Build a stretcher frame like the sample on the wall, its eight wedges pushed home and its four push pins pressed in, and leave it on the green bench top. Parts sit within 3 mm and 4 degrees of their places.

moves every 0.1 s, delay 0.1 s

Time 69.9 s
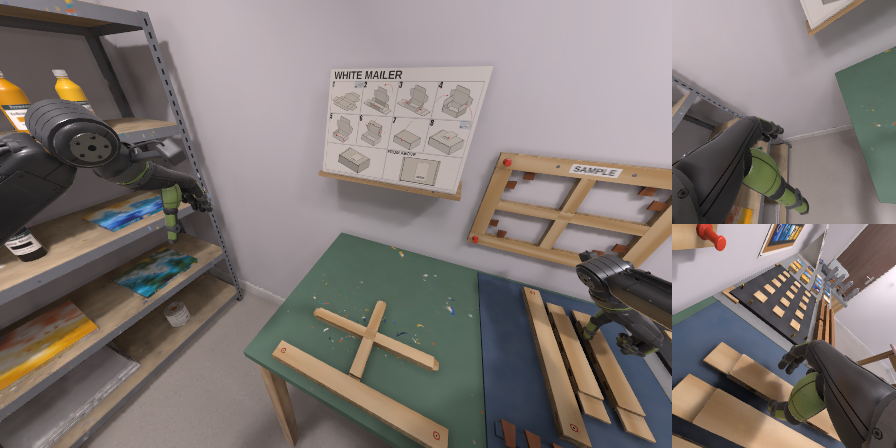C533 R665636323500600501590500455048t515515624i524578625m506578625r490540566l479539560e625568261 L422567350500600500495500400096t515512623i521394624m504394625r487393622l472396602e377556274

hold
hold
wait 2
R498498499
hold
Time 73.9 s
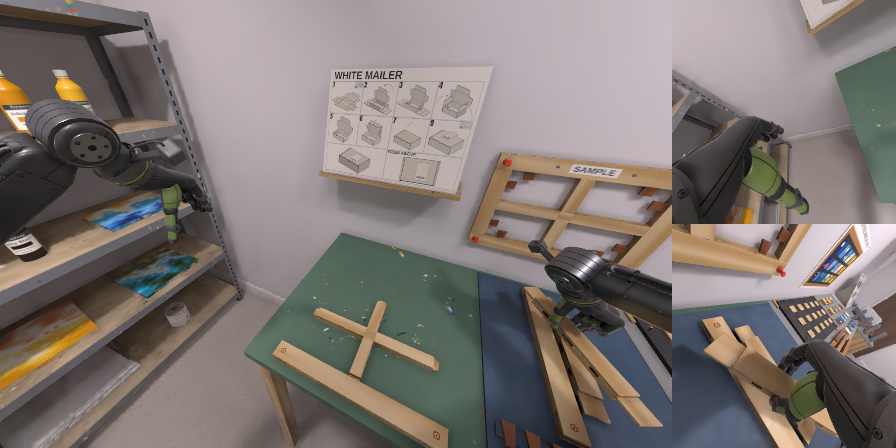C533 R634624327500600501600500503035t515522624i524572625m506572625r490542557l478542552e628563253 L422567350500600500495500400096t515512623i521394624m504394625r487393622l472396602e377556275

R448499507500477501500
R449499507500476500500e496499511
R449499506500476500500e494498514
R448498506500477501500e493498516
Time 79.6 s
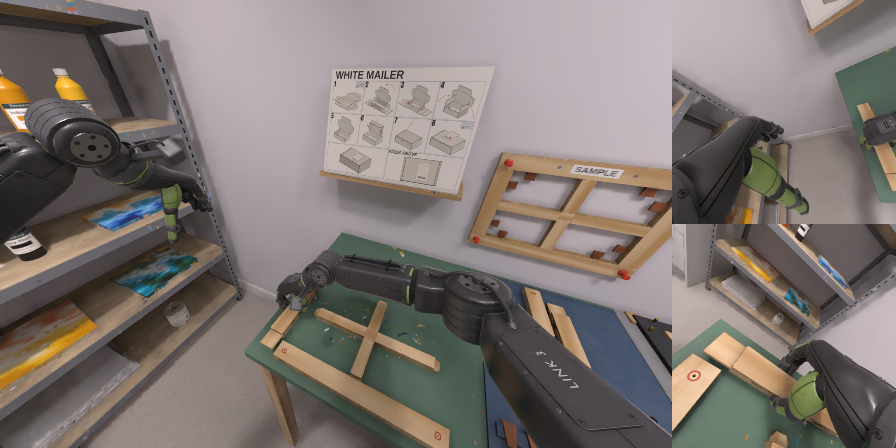C533 R469643353500600501411499545034t515522624i524572625m506572625r490542556l478542551e555579304 L423567349500600500495500400096t515512623i521394624m504394625r487393622l472396602e378556274

R501503499e497499500
R501503499
R501503499
R501504499
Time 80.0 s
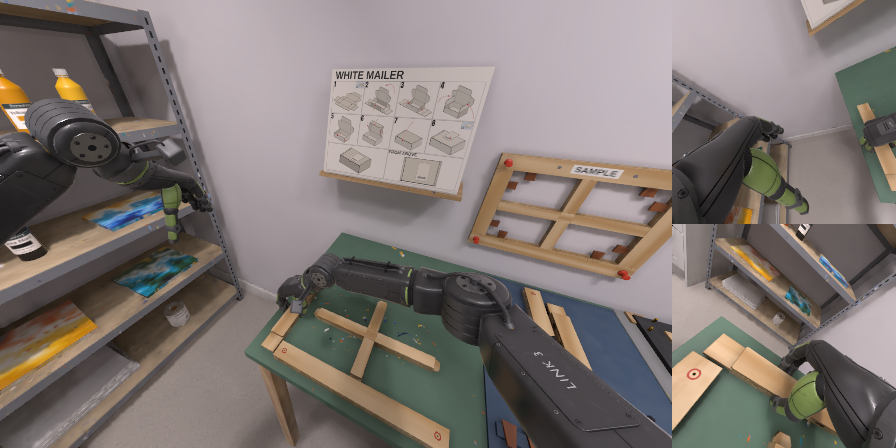C533 R469645353500600501411499545034t515522624i524572625m506572625r490542556l478542551e555579304 L423567349500600500495500400096t515512623i521394624m504394625r487393622l472396602e378556274

R501498499
hold
R501499499
hold
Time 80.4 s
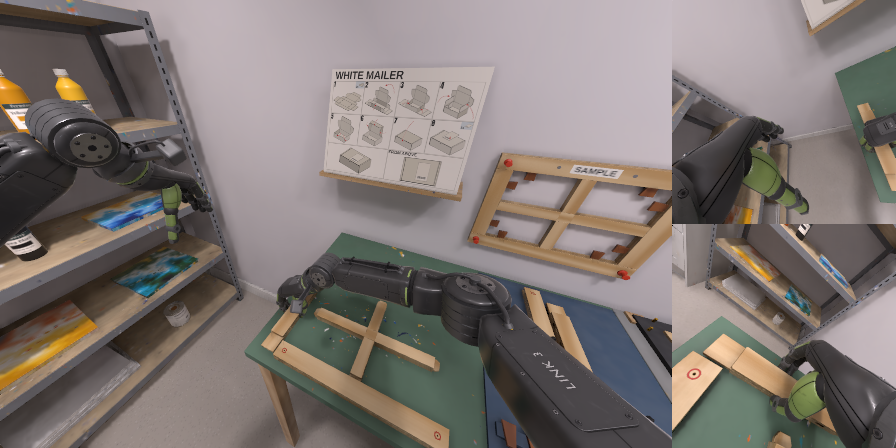C533 R469645353500600501411499545034t515522624i524572625m506572625r490542556l478542551e554579304 L423567349500600500495500400096t515512623i521394624m504394625r487393622l472396602e378556274

hold
hold
R503499498500499500500
R505500497
R507500496
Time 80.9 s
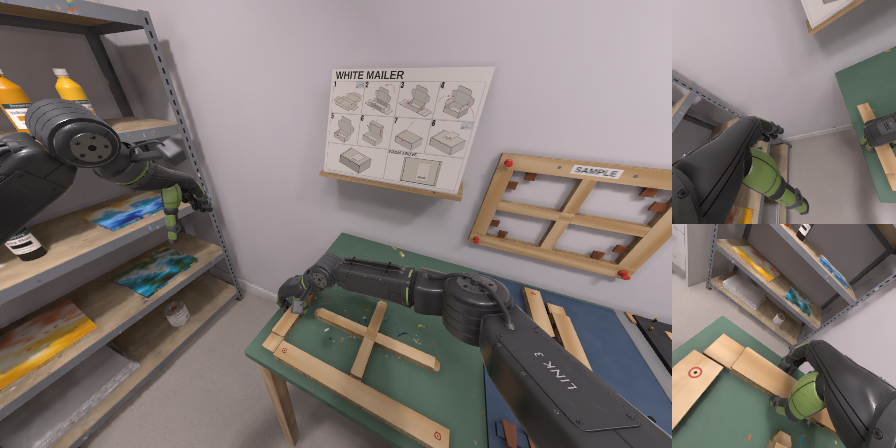C533 R470645353500600501410499544034t515522624i524572626m506572625r490542556l478542551e555579304 L423567349500600500495500400096t515512623i521394624m504394625r487393622l472396602e378556274

R508500495
R511500494
R513499493
R513499493
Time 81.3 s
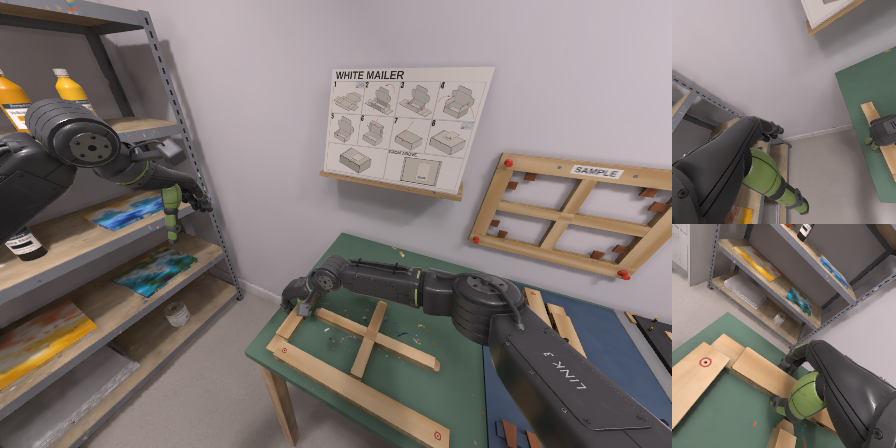C533 R474645351500600501410499544034t515522624i524572626m506572625r490542556l478542551e559579304 L423567349500600500495500400096t515512623i521394624m504394625r487393622l472396602e378556274

R512499494
R510499495
R507500495
R504500497
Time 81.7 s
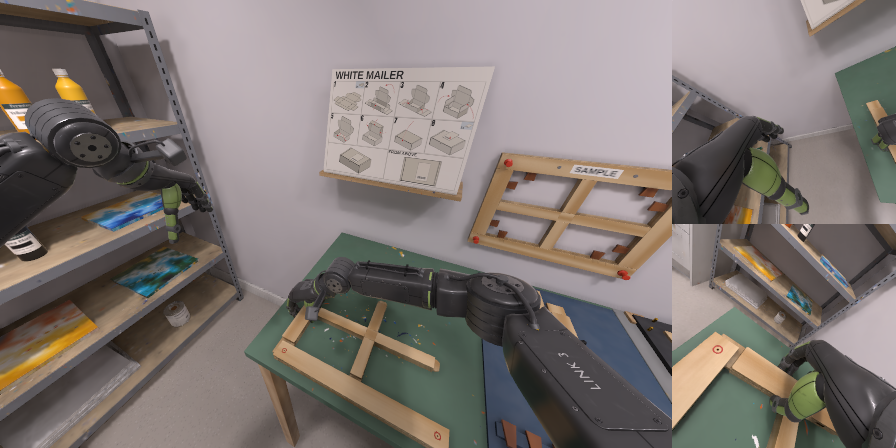C533 R478645349500600501410499544034t515522624i524572626m506572625r490542556l478542551e564579304 L423567349500600500495500400096t515512623i521394624m504394625r487393622l472396602e377556274

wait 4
Rt501510498i499494499m500495499
Rt500499500i500499500m500499500
Rt500498500i500502500m500502500
Rt500496500i500504500m500504500
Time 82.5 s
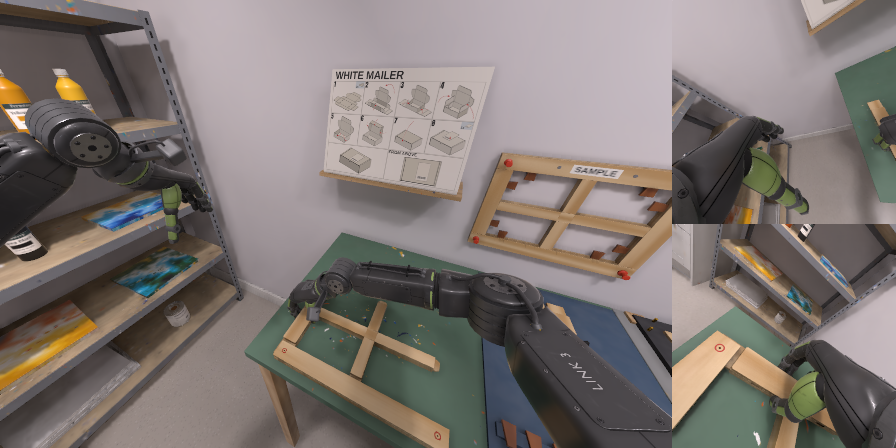C533 R478645349500600501410499544037t515521624i524572626m506573625r490542556l478542551e565579304 L423567349500600500495500400096t515512623i521394624m504394625r487393622l472396602e378556274

Rt500494500i500506500m500507500r500499502l500499501
R501498499m500505500r500497503l501497503
Rt500497500m500502500r500498506l501498505
Rr500499504
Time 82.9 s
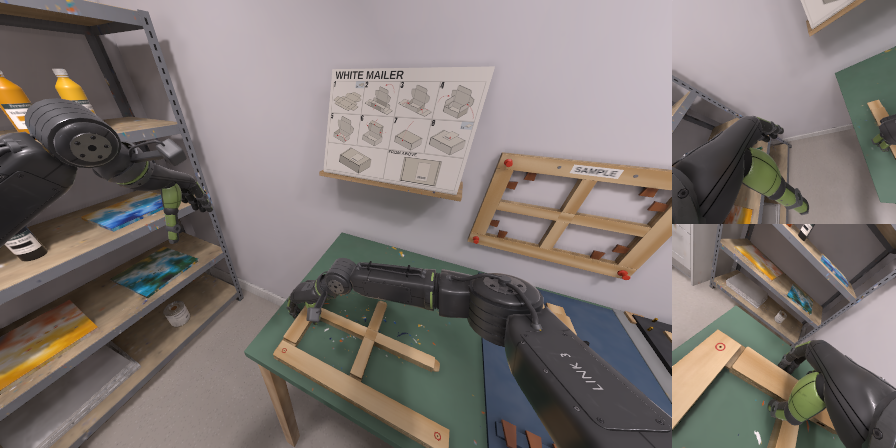C533 R478645348500600501410500544048t515515624i524578626m506579625r490540558l478539553e565579303 L423567349500600500495500400096t515512623i521394624m504394625r487393622l472396602e377556274

Rr500500503l500500502
Rr500500502l500500502
Rr500500502
Rr500500502
R501495499r500500502l501500502
R501487499r500500502
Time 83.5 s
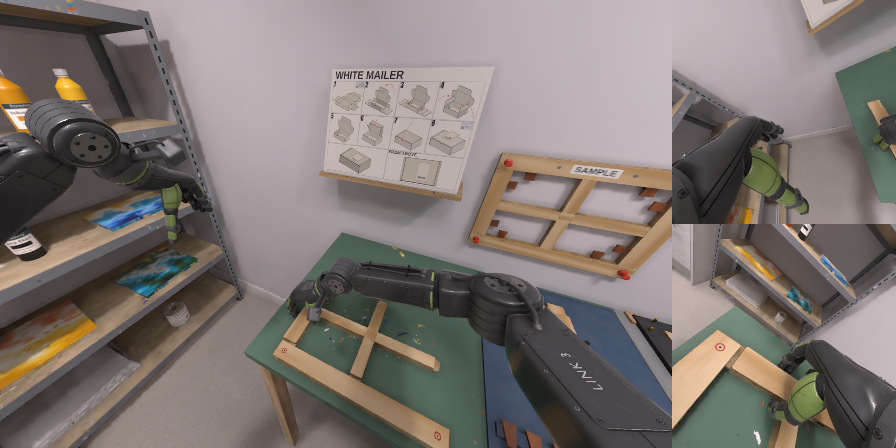C533 R478645349500600501410499544049t515515624i524579626m506579625r490540564l478539557e565579303 L423567349500600500495500400096t515512623i521394624m504394625r487393622l472396602e377556274

R501482499
R501482499l500500501
R501486499e500489502
Re498492502
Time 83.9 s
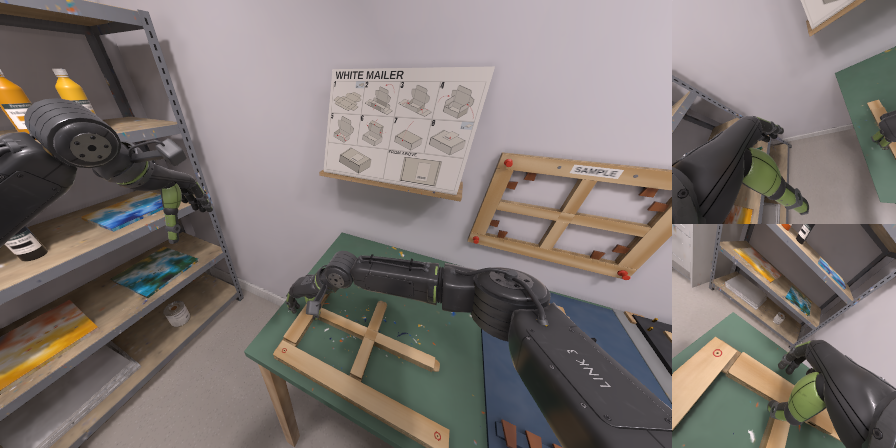C533 R478639349500600501410499544049t515515624i524579626m506579625r490540566l479539559e566576304 L423567349500600500495500400096t515512623i521394624m504394625r487393622l472396602e377556274

hold
hold
hold
R508493498
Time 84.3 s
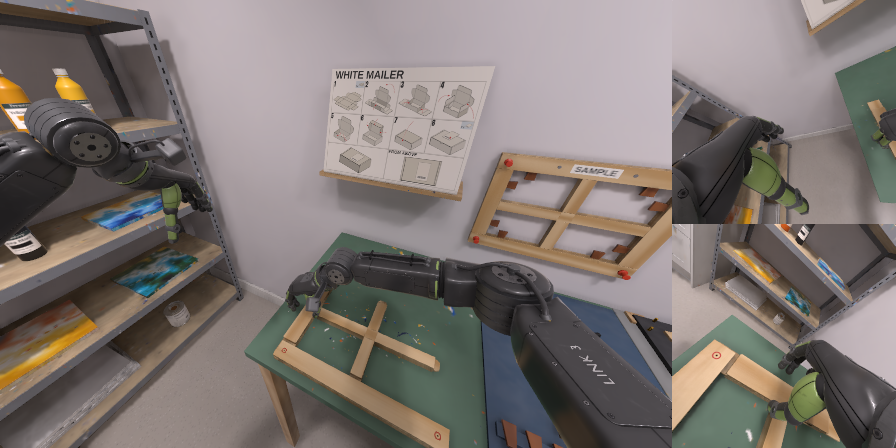C533 R478637349500600501410499544049t515515624i524579626m506579625r490540566l479539559e566573304 L423567349500600500495500400096t515512623i521394624m504394625r487393622l472396602e378556274

R517487496
R531489493
R544496490
R552499489
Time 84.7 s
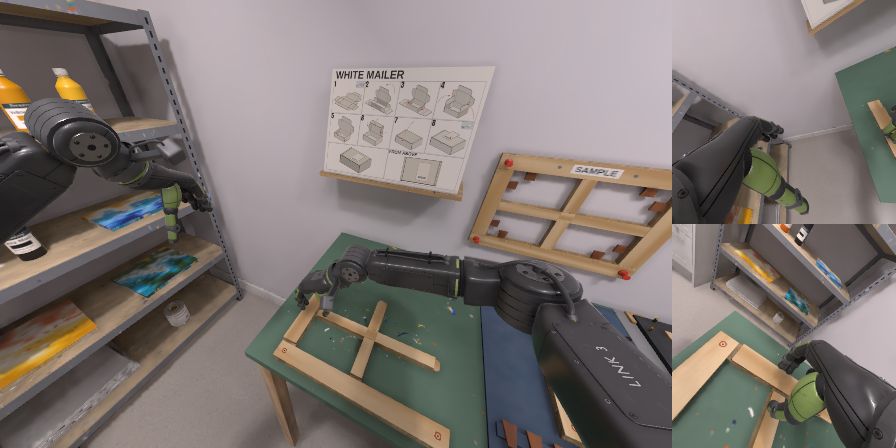C533 R488634347500600501410499545049t515515624i524579626m506579625r490540566l479539559e574571303 L423567349500600500495500400096t515512623i521394624m504394625r487393622l472396602e378556274

R553499488
R552499488500500499500e543495479
R552499489e539493478
R552498489
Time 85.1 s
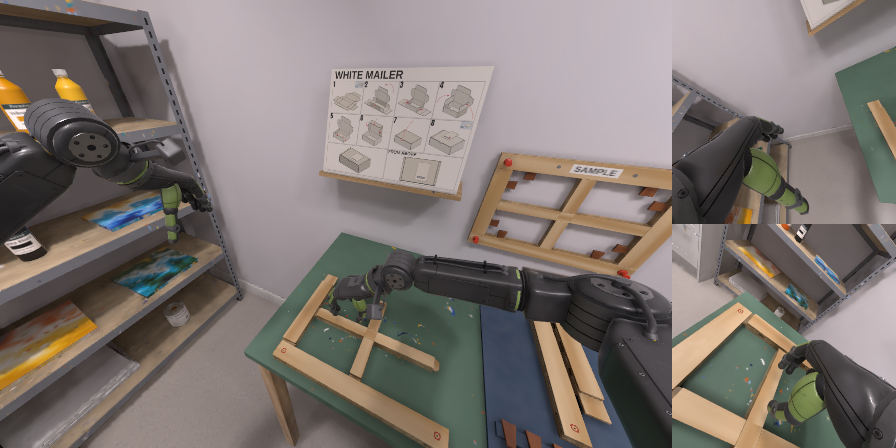C533 R510634342500600502411499545049t515515624i524579626m506579625r490540566l479539559e594571295 L422567349500600500495500400096t515512623i521394624m504394625r487393622l472396602e377556274

R553499488
R553500488
R553499489
R552499489
